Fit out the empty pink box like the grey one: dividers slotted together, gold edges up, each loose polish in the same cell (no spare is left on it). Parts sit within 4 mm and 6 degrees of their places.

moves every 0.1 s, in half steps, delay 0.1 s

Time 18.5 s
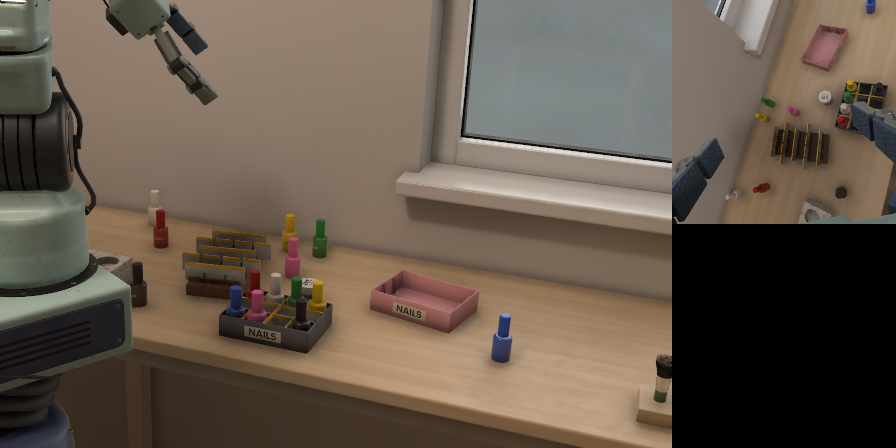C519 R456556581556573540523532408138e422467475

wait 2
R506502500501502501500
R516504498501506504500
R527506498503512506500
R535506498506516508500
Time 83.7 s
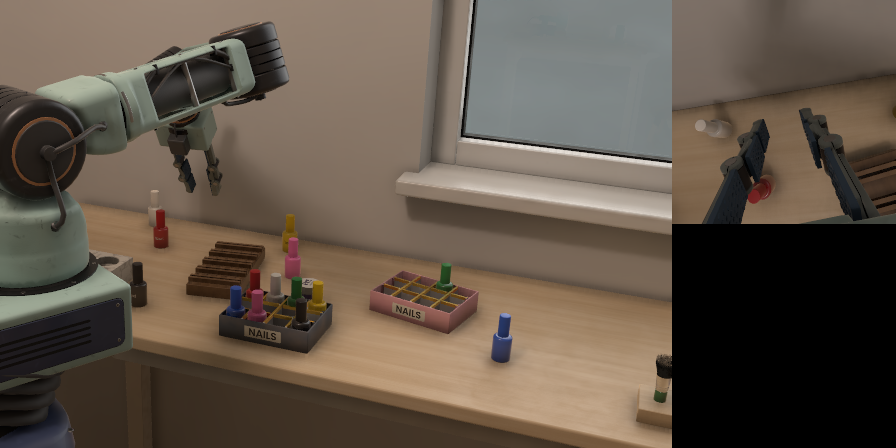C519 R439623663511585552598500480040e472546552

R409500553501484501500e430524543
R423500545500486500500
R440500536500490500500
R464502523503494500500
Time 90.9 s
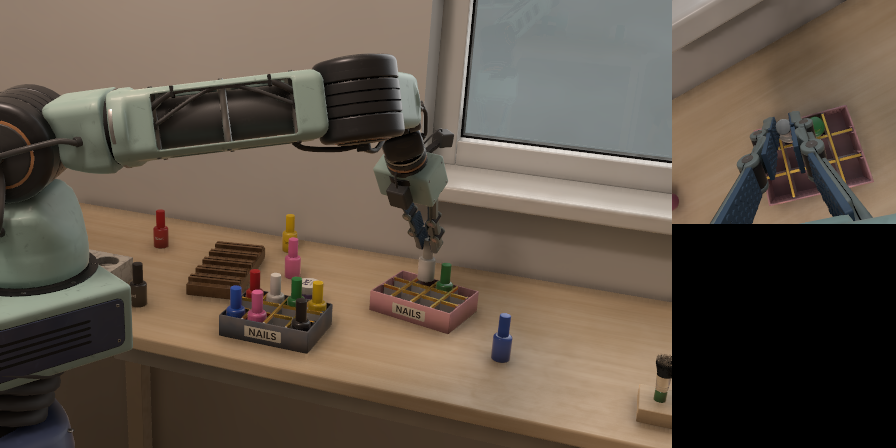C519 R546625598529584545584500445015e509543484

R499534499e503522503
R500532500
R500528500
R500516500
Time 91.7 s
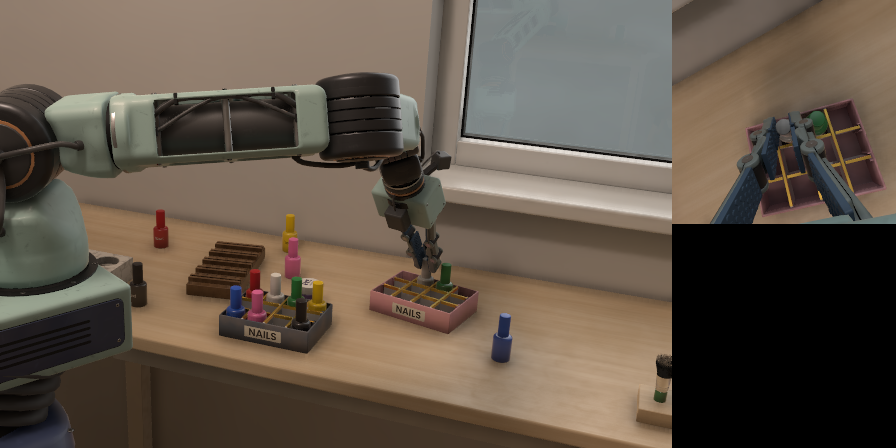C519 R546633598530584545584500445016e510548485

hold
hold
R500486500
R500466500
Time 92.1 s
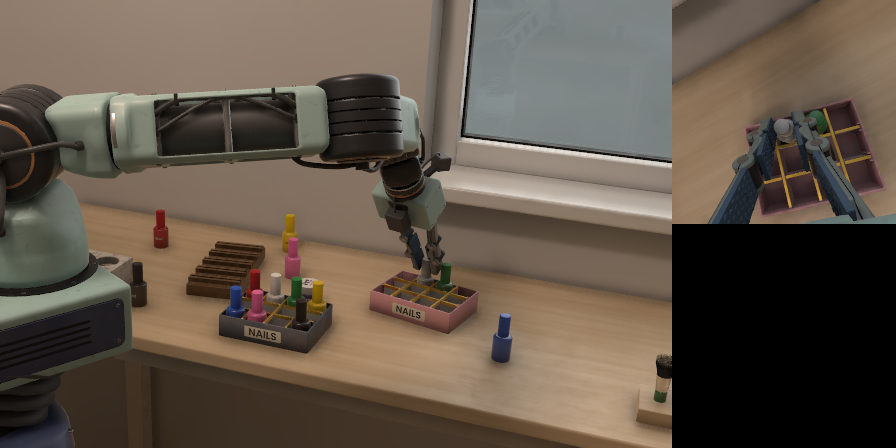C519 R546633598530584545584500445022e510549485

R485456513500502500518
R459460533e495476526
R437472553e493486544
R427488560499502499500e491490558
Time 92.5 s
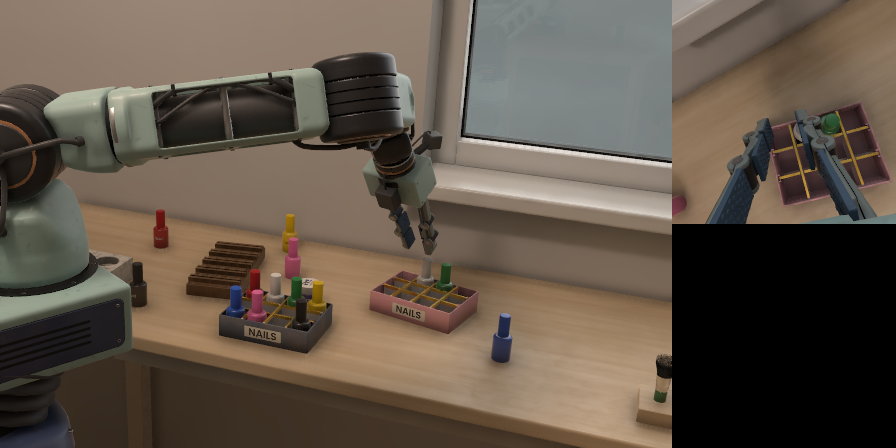C519 R540624603530584545583500444036e509543487

R422496566499504499500e488494567
R422500566500504500500e485498569
R423500565e482500570
R423500562499502501500e480502567
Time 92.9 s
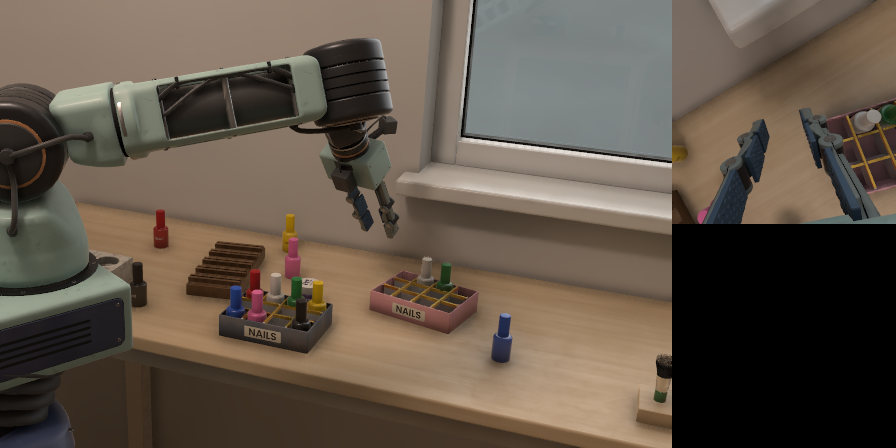C519 R523624617531584544582500442040e506542501

R420500565500502500500e474502572
R423500565500504500500e470504574
R423498565e467508574
R420498565500502500500e463508573
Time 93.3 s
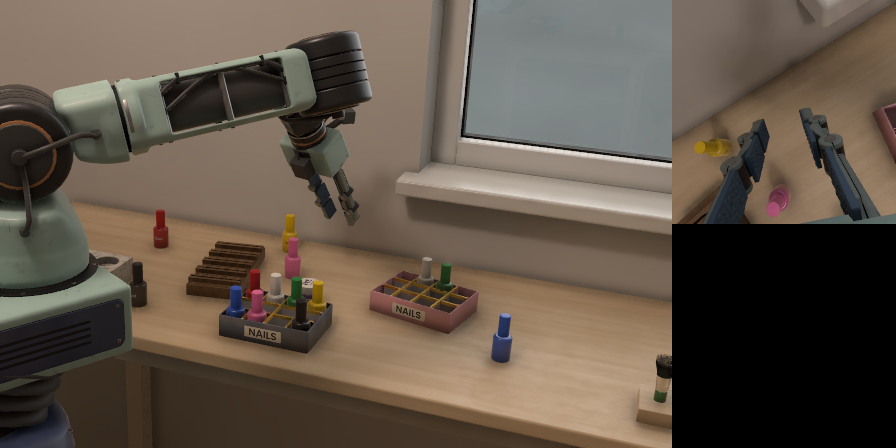C519 R506623631532584543580500441040e501543516

R422500563500502500500e457506573
R426500562500502500500e454508570
R437500553500502500500e458508557
R452500537e468506541
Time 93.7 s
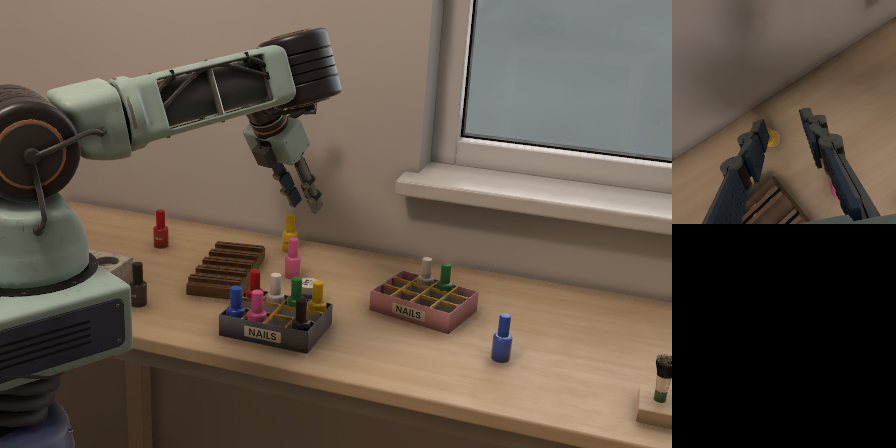C519 R490623645533585542579500439040e492544532

R471500522
hold
R499500501
hold
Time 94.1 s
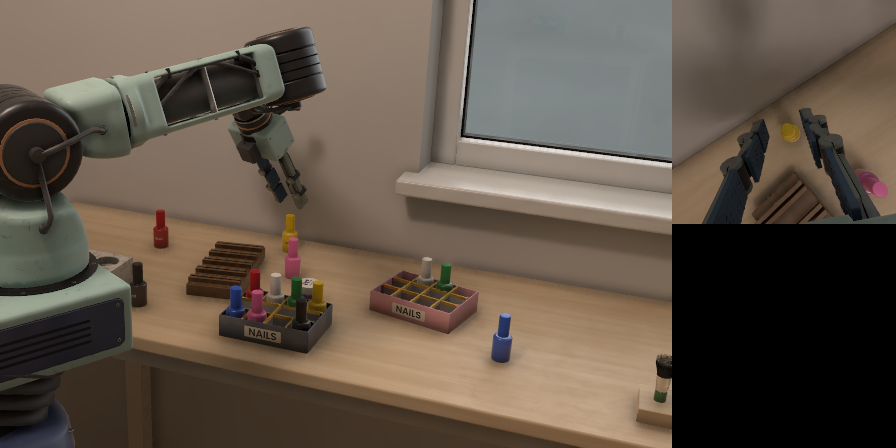C519 R485623649533585542579500439040e487545539

R500500500
R501508501
R503520503
R501532504
R500536503
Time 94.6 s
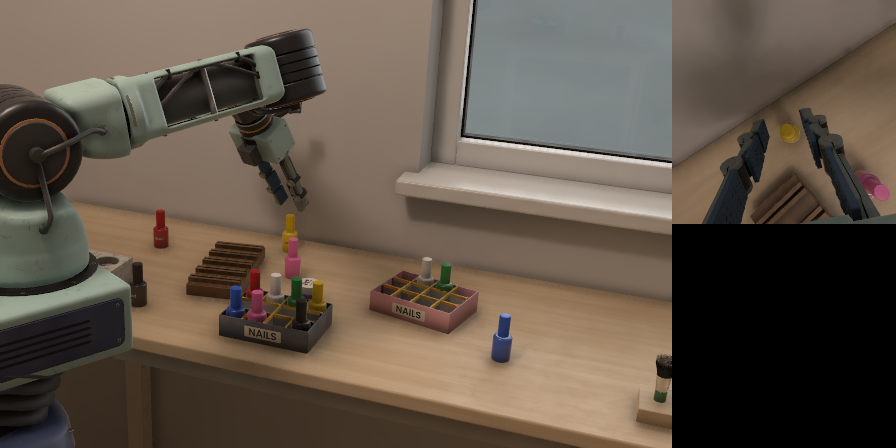C519 R485625650533585542579500439040e487546539

R501536501e501526501
R501534499
R500524500
hold
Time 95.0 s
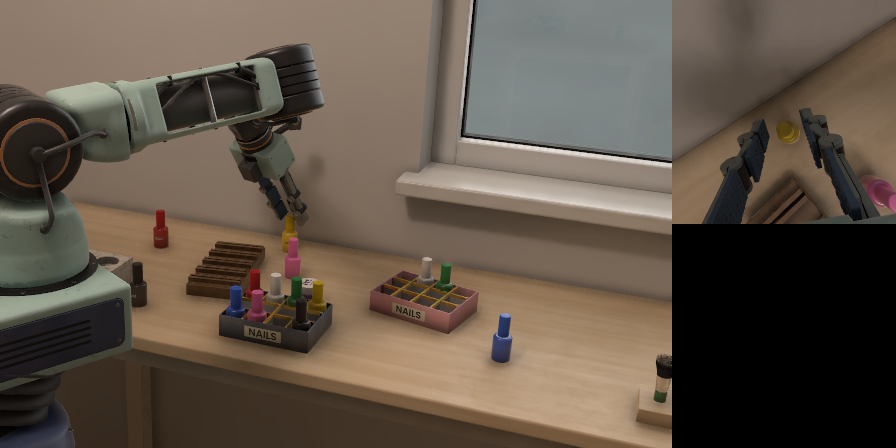C519 R485633650533585542579500439040e486551540

hold
R500498500500500500460
hold
hold
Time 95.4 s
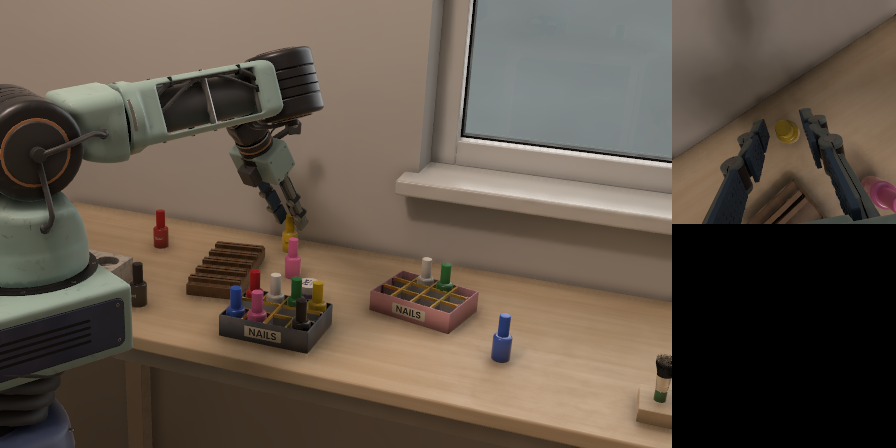C519 R485634650533585542579500439037e486551540

R500500500
hold
hold
R500498500
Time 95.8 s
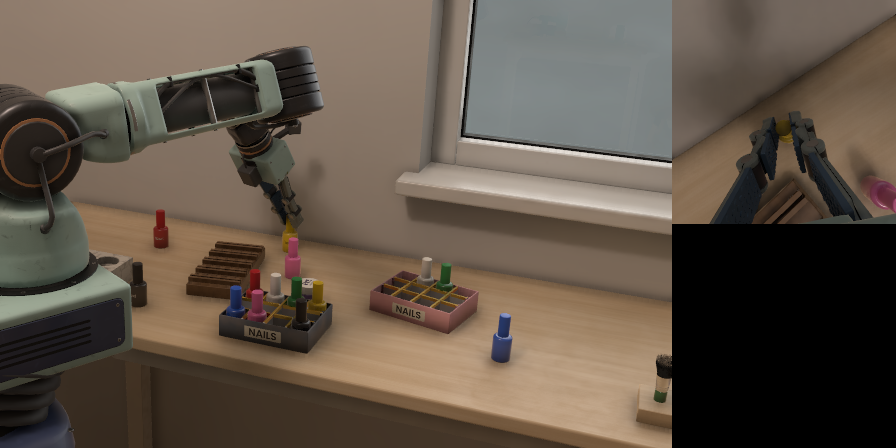C519 R485634650533585542579500439016e486551540

R500484500
R500468500
R500458500
R500460500
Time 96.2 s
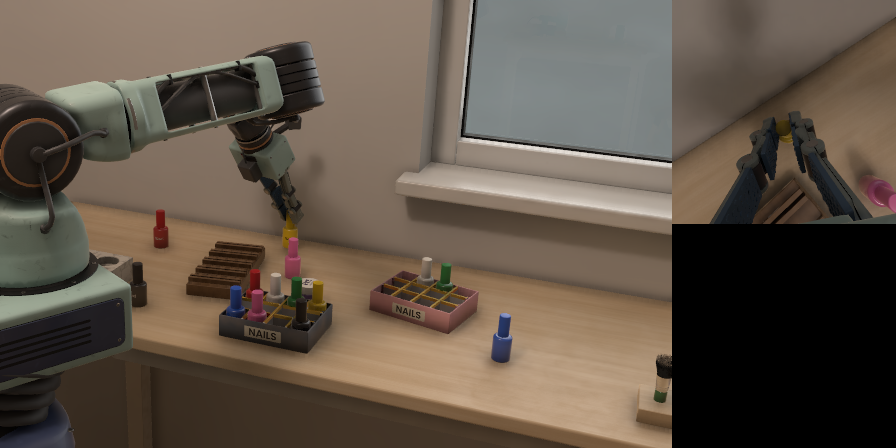C519 R485631650533584542579500439016e486549540

R501476499e503490494
Re503502497
R501500501
hold
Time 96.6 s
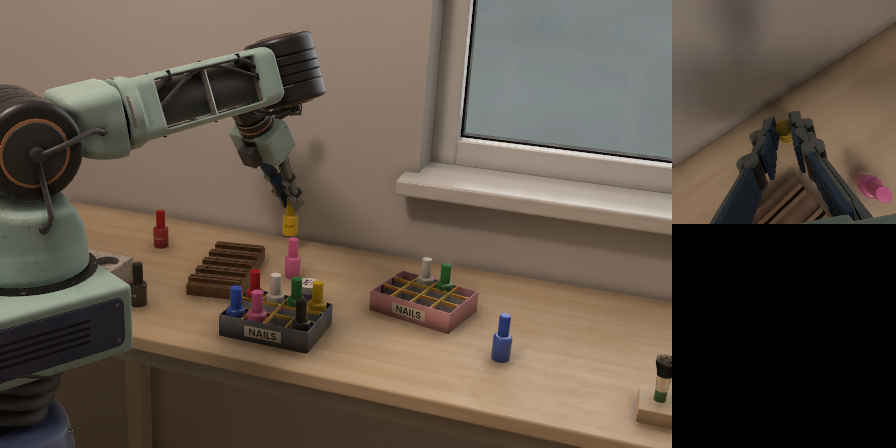C519 R485625650533585542579500439016e487546539

hold
hold
R503476497500508500500
R511452491500516500500
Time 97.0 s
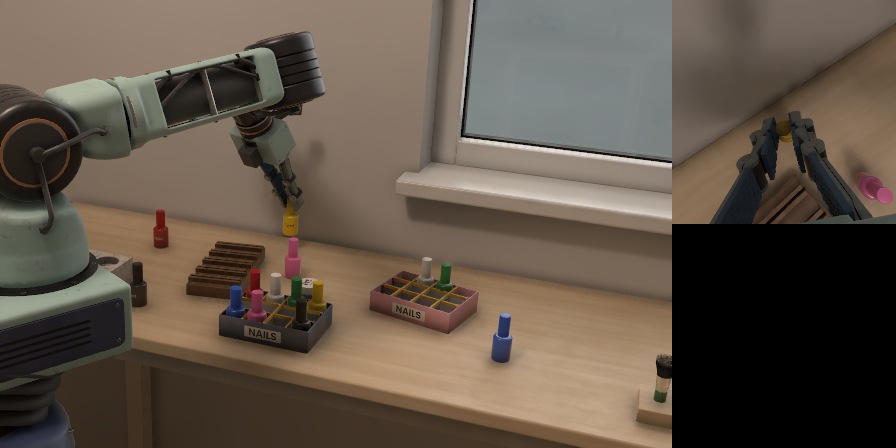C519 R485625650533585542579500438016e486546539

R531436474500522500500e505466486
R553440457500526500500e515468476
R573450445500530500500e522468463
R580468438500532500500e524474462
